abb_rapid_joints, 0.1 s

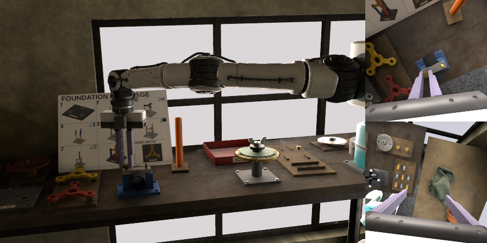R joints 6 122 6 95 123 -98 8, 347 -480 324, 0 0 -100, 0 -100 0, 128. L joints 107 76 -121 42 103 -84 124, 373 729 94, 0 0 -100, -35 -94 0, 16. Torso joints 337. Base. Camera -718 797 471, 95 -22 -22, -23 -97 -3
T_ROB_R: MoveAbsJ [6.1,122.3,5.5,95.3,123.5,-97.9,7.5], vmax, fine, tool0;
T_ROB_R: g_MoveTo 128.0;
T_ROB_L: MoveAbsJ [107.3,75.7,-120.8,41.8,103.0,-83.9,123.7], vmax, fine, tool0;
T_ROB_L: g_MoveTo 16.2;
Set_torso [337.2];
Set_base [0.0,0.0,0.0];

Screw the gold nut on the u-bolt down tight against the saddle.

T_ROB_L: MoveAbsJ [105.6,76.2,-117.4,42.1,101.4,-84.4,94.9], vmax, fine, tool0;
T_ROB_L: g_MoveTo 0.2;
